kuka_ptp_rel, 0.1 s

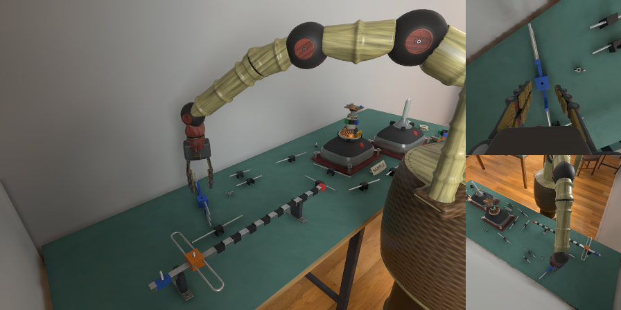R joints -52 62 20 43 0 53 58, 518 629 853, 1 1 -100, -11 -99 -1, 54. Torso joints 324. Base. Camera -366 716 1432, 86 -21 -47, -26 -96 -5

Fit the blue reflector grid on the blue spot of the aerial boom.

PTP_REL {A1 0.07, A2 0.38, A3 -0.19, A4 -0.27, A5 0.25, A6 0.25, A7 -3.21}
